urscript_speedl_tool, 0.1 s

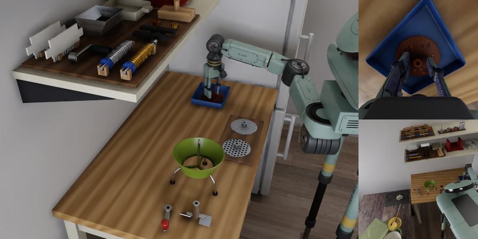R 159 912 1530, 0 100 0, 85 0 52, 40. Base. Camera 945, 0 57 82, 100 0 0

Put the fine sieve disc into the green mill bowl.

speedl(in_tool([0.000, 0.000, 0.000, 0.00, 0.00, 0.00]), a=5)
rq_move(163)
set_base([0.000, 0.000, 0.00])
